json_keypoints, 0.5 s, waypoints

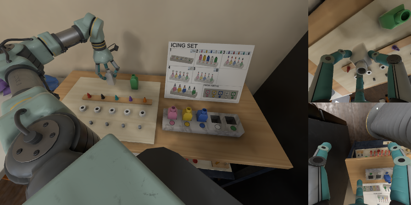R 335 -253 1122, 0 0 -100, 0 100 0, 142, tips 0 -82 147, 71 41 147, -71 41 147. L 350 610 987, 0 1 -100, 57 -82 0, 45, tips 0 31 146, 27 -15 146, -26 -14 146. Base. Head 41 49. Camera 83 53 1403, 50 43 -75, 65 -76 0
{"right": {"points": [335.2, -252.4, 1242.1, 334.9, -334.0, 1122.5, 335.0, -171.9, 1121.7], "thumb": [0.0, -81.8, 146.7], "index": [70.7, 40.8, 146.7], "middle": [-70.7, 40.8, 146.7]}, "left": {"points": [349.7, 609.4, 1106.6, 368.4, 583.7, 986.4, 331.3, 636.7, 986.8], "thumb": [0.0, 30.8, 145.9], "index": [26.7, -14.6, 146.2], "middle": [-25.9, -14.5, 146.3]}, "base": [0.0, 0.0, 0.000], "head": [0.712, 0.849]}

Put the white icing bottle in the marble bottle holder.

{"right": {"points": [335.2, -252.4, 1242.1, 334.9, -333.9, 1122.4, 334.9, -171.8, 1121.9]}, "left": {"points": [415.3, 394.7, 1133.1, 429.5, 374.3, 1013.1, 401.0, 415.0, 1013.1], "thumb": [0.0, 20.9, 142.5], "index": [13.2, -7.2, 140.7], "middle": [-12.8, -8.1, 141.2]}, "head": [0.710, 0.849]}
